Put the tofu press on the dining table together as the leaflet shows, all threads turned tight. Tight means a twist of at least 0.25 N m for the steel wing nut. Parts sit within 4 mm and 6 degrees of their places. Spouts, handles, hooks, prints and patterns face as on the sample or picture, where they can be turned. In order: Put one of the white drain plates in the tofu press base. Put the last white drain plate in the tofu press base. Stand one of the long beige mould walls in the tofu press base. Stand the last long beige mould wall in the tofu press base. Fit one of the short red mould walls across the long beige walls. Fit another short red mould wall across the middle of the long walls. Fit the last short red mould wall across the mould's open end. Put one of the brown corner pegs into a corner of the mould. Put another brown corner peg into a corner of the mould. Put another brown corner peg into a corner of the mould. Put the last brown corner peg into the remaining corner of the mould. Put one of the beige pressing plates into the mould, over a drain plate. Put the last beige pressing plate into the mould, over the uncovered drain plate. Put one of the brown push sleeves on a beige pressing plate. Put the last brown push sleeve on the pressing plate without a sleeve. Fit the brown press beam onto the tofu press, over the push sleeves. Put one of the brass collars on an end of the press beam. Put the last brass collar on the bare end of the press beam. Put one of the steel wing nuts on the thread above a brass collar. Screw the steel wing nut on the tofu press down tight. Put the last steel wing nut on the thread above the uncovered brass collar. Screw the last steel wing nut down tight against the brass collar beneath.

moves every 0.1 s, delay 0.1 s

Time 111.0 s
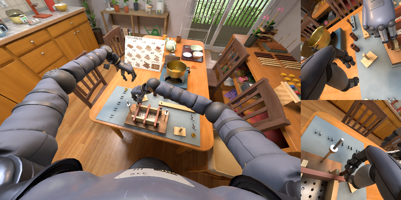C555 R479643350498600504413497549008t515533624i524557625m505556625r490543556l478542551e571597299 L462629386500600500400500498030t515476624i524431626m507431625r490460566l478461559e418569314

hold
R500501499t502524491i496485494m500489494
R500503500t503526490i496484493m500488494
R500505500
R500505500
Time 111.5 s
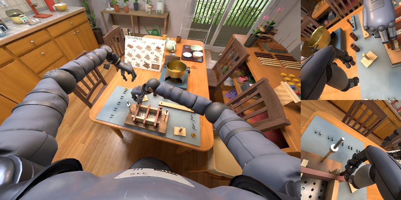C555 R479644350498600504413497549008t515533624i523557625m505555625r490543556l478542551e571597299 L462629386500600500400500498030t515476624i524431626m507431625r490460566l478461559e418569314

R500505500
R500506500
R500507500
R501508500
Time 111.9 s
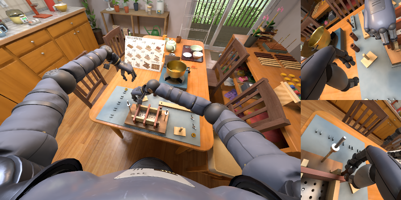C555 R478645350498600504413496549007t515533624i524557625m505555625r490543556l478542551e571598299 L462628386500600500400500498030t515476624i524431626m507431625r490460566l478461559e418569315

R501509500500500499500
R501510500
R501511500
R502511500
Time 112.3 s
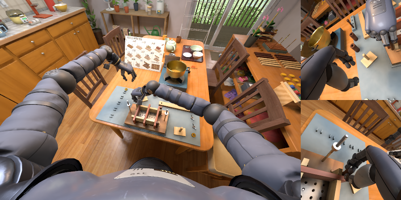C555 R478647350498600504413496549007t515533624i524557625m505555625r490543556l478542551e570599299 L462629386500600500400500498030t515476624i524431626m507431625r490460566l478461559e418569315

R501510500
R501510500
R501510500
R502508500
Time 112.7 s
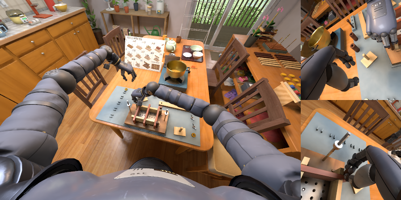C555 R478649350498600504413496549007t515533624i524557625m505555625r490543556l478542551e570600298 L462629386500600500400500498030t515476624i524431626m507431625r490460566l478461559e418569315

hold
hold
R502503500t502520493i498487495m500492496
R502500500t500507499i499496499m500497499
R501499500t500499500i500501500m500501500
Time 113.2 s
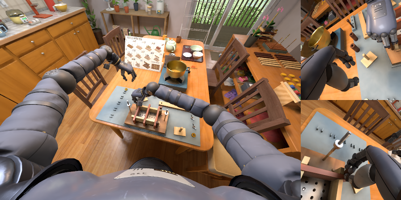C555 R478650350498600504413497549008t515533624i524557625m505555625r490543556l478542551e570600298 L462629386500600500400500498030t515476624i524431626m507431625r490460566l478461559e418569315

Rt500498500i499502500m500502500
R501498500t500497500i499503500m500503500
R501494500t500496500i499504500m500504500
R501487500t500490499i500513499m500515499r500500503l500499501e504492504
